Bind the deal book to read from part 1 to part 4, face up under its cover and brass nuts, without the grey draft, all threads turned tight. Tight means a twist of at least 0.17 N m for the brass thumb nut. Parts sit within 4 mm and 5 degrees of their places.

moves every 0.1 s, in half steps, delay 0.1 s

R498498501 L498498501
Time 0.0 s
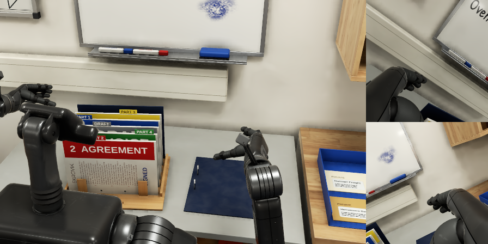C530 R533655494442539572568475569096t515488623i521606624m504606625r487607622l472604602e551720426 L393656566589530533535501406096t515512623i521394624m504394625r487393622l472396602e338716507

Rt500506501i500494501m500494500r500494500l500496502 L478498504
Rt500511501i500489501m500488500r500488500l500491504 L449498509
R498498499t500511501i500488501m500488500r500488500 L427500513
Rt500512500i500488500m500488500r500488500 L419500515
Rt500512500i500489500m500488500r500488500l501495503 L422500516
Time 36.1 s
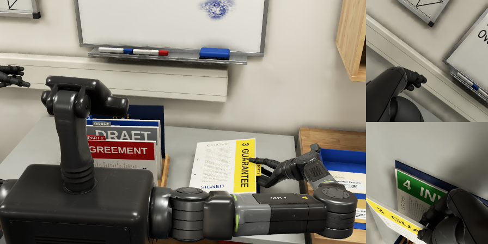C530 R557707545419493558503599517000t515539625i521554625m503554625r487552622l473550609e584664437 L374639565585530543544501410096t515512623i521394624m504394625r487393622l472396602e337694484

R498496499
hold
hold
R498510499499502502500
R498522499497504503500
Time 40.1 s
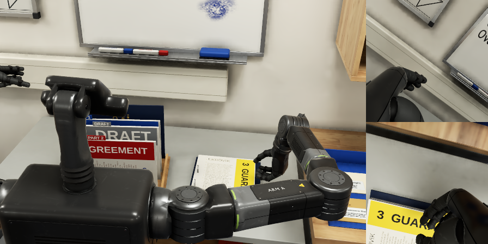C530 R561707542433555550551583477015t515531624i521562625m504562625r487563621l472564609e583658445 L374639565585530543544501410096t515512623i521394624m504394625r487393622l472396602e337694484

R431458496517472485500e501486498
R431458496518472483500
R430460494518472483500
R428460494517472485500
R429460496517472485500
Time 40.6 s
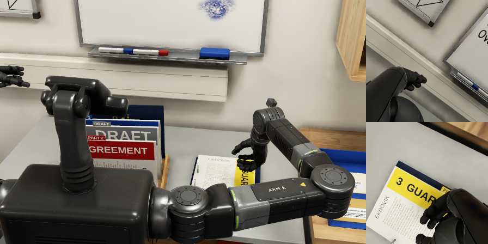C530 R543696541430558542566575505015t515531624i521562625m504562625r487563621l472564609e583655444 L374639565585530543544501410096t515512623i521394624m504394625r487393622l472396602e337694484

R429460496518472483500
R431460496518472483500
R430460494517472485500
R430458494517472485500
R431460496519472485500
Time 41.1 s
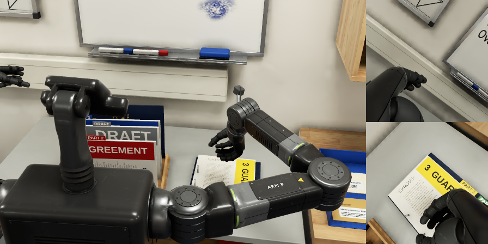C530 R524686539429563533571562534015t515531624i521562625m504562625r487563621l472564609e582654448 L374639565585530543544501410096t515512623i521394624m504394625r487393622l472396602e337694484

R429460496519472485500e490482532
R428460494518472483500e486478535
R430460494518472483500e485482537
R428460494517472485500e482482540
R429460496517472485500e480476541
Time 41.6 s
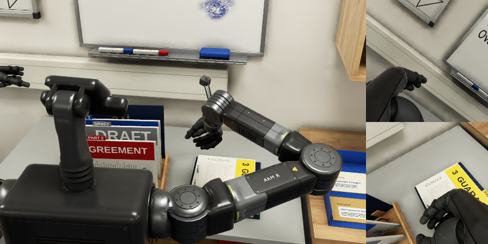C530 R505676538432568526567543561015t515531624i521562625m504562625r487563621l472564609e579649457 L374639565585530543544501410096t515512623i521394624m504394625r487393622l472396602e337694484

R430462494519472485500e478480541
R428466494518472483500e474478544
R428472492518472483500
R424480493517472485500
R424486493517472485500
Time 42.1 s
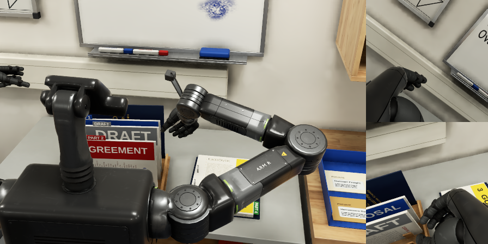C530 R486668536437575521553522582015t515531624i521562625m504562625r487563621l472564609e573644468 L374639565585530543544501410096t515512623i521394624m504394625r487393622l472396602e337694484

R424490493519472485500
R421494492519472485500
R421496492517474485500e454480547
R421498492518472483500e448478547
R421496492519472485500e448484545
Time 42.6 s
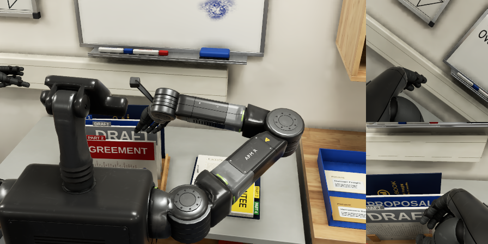C530 R465667535443581518532501595015t515531624i521562625m504562625r487563621l472564609e562640481 L374639565585530543544501410096t515512623i521394624m504394625r487393622l472396602e337694484

R421496492517472485500e445486543
R421496492517472485500e440482541
R428496492517474485500
R455496493512484491500
hold
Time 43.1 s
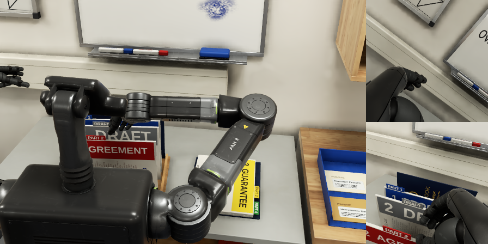C530 R445667533451585518507484598015t515531624i521562625m504562625r487563621l472564609e547635492 L373639565585530543544501410096t515512623i521394624m504394625r487393622l472396602e337694484

hold
hold
hold
hold
hold
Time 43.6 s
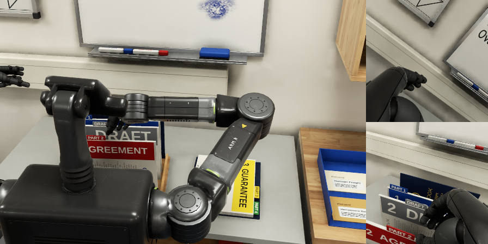C530 R445666533451585518506483598015t515531624i521562625m504562625r487563621l472564609e546635493 L374639565585530543544501410096t515512623i521394624m504394625r487393622l472396602e337694484

R503500497
hold
hold
hold
hold
R489516499
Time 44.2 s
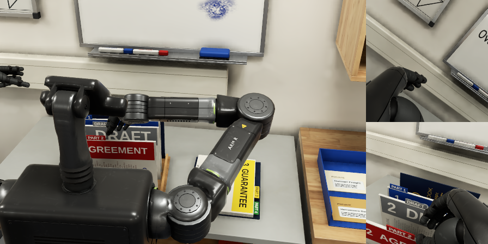C530 R445667533451585518506483598015t515531624i521562625m504562625r487563621l472564609e546635493 L374639565585530543544501410096t515512623i521394624m504394625r487393622l472396602e337694484

R477536500
R477544500
R487538499
R495536497
R499532496t500503500i500498500m500498500r500498500l500497500e493512506
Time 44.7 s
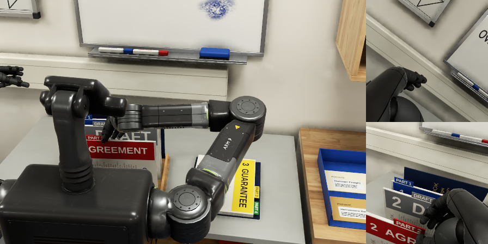C530 R440675533451585518506483598015t515531624i521562625m504562625r487563621l472564609e542639497 L373639566585530543544501410096t515512623i521394624m504394625r487393622l472396602e337694484

R501520498t500505500i500495500m500496500r500495500l500495500e497506503
R501508498t500505500m500496500l500495500
Rt500505500i500495500m500496500r500495500l500494500
Rt500505500i500495500m500496500r500495500l500494500
Rt500503500m500495500r500495500l500495500
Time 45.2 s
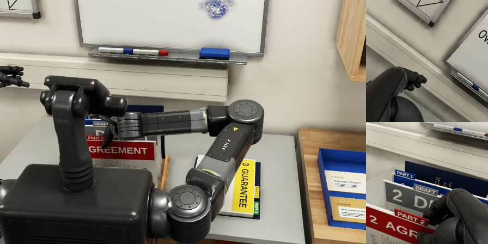C530 R440680533451585518506483598006t515536625i521557625m504557625r487557621l472558609e541642498 L374639565585530543544501410096t515512623i521394624m504394625r487393622l472396602e337694484

Rt500500499i500500499m500495500r500495500
R504492499t500504499i500497499m501500500r500496500l500497500
R504468501492496500500t502520493i499490496m501498498r501498499
R509436502484494500500t504536484i498482493m501494496r501496498
R516416500480494501500t507544475i498477489m501489494r501494497l502497499
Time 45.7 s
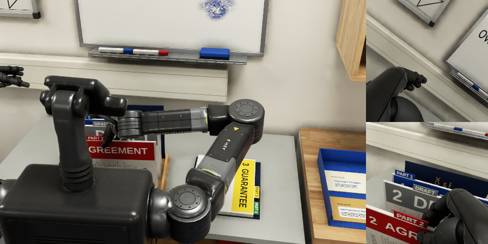C530 R440678533451586515505485599002t515537625i521554625m504554625r487552622l472552610e542641497 L374639566585530543544501410096t515512623i521394624m504394625r487393622l472396602e337694484

R526412497482494503500i500476488l502496498
R543416497482494503500m500489494r501493497e529466470
R559422497478496502500t506541475e538474465
R575438495476500502500l500499500e538486465
R581456495474504503500m500491495e543500466
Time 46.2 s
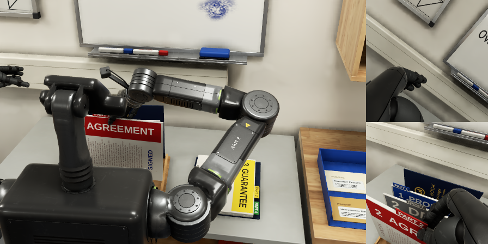C530 R449657533449586497500503600000t516539625i520554626m504553624r487551621l473549608e549631490 L374639565585530543544501410096t515512623i521394624m504394625r487393622l472396602e337694484

R585476494472510505500e543508466
R587496492471516508500e546516463
R586512488473520507500e548522461
R584520488475522507500e548522456
R581526487475522509500
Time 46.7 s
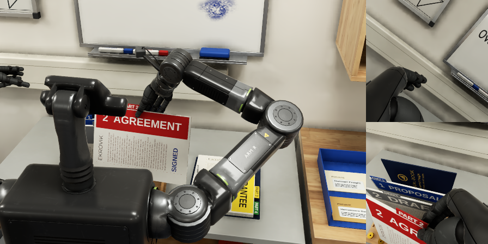C530 R470653531444581482510528596000t516540624i520555626m503553624r487551621l473549609e561634480 L374639566585530542544501410096t515512623i521394624m504394625r487393622l472396602e337694484

R581528487473524509500
R581530487473524509500
R581528487475524509500
R583528486475524509500
R581528485476524510500t504541476m502492496
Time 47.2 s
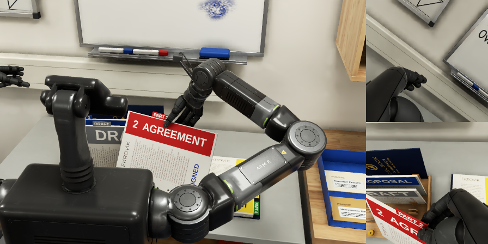C530 R491661528433571478526550583000t516539624i520554626m503553624r487551621l473549609e573642468 L374639565585530543544501410096t515512623i521394624m504394625r487393622l472396602e337694484

R583528484476524512500
R581528485479524516500
R581528485482524517500
R581530485482524517500
R581530485482524519500
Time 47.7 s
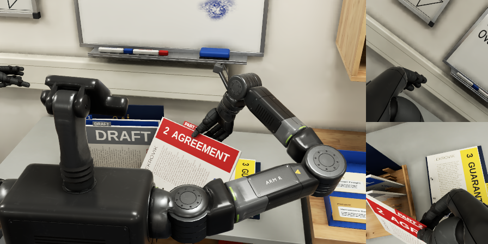C530 R513669525420557482535568564000t516539625i520554625m505553624r487551621l473549609e581650453 L374639565585530542544501410096t515512623i521394624m504394625r487393622l472396602e337694484

R581530485480524520500
R579528485480524520500
R577528488482524519500
R570530492485524521500
R564534498485526521500
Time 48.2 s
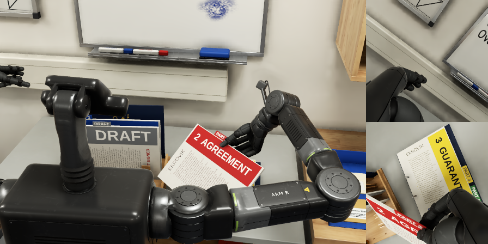C530 R534676522409540494534583544000t516539625i520554625m505553624r487551621l473549609e584654438 L374639565585530543544501410096t515512623i521394624m504394625r487393622l472396602e337694484

R550536508487526520500
R538538517491528519500
R529538525492528519500
R524540529492530519500
R521540532493530520500
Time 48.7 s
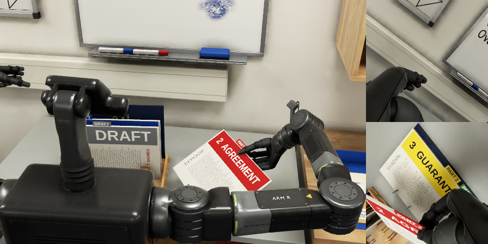C530 R546686526404523514526593527000t516539625i520554625m505553624r487552622l473549609e585657433 L374639565585530543544501410096t515512623i521394624m504394625r487393622l472396602e337694484

R518540530495530520500
R519542532497530519500
R519542532499530519500
R519540532499530521500t503542476m499492497
R518542530499530521500
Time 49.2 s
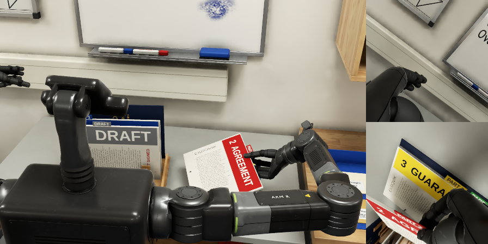C530 R552697536408508539516597518000t516539625i520554625m505553624r487552622l473549609e585659434 L374639565585530543544501410096t515512623i521394624m504394625r487393622l472396602e337694484

R518540530499530521500e500508515
R516538529499528519500e498508517
R509520518499518513500e499506511
Re500500500
R498496499
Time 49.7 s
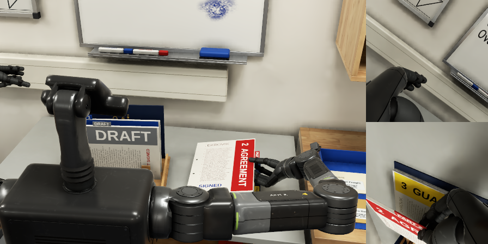C530 R557707545420495560504599515000t515539625i520554625m504554625r487552622l472549609e584661437 L374639565585530543544501410096t515512623i521394624m504394625r487393622l472396602e337694484

R498496499502500501500
hold
hold
hold
hold
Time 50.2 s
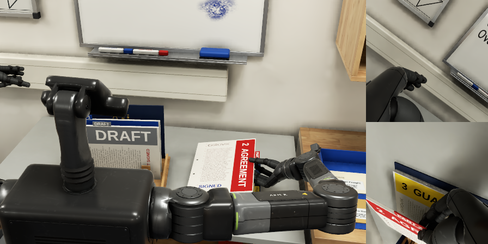C530 R557707545420494560504599516000t515539625i520554625m503554625r487552622l472549609e584661437 L374639565585530543544501410096t515512623i521394624m504394625r487393622l472396602e337694484

R498494499
R496494499
R496494499
hold
R498496499501500504500
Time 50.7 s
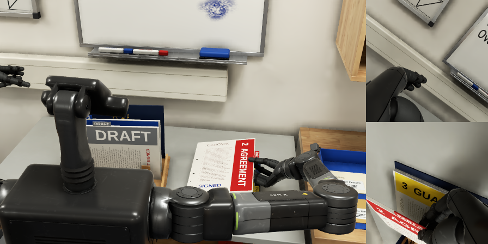C530 R557707545420494560504599515000t515539625i520554625m503554625r487552622l472549609e584661437 L374639565585530543544501410096t515512623i521394624m504394625r487393622l472396602e337694484

hold
R499504498m501493497r501493497
R503516497499498502500
R505524497497498505500
R503522497
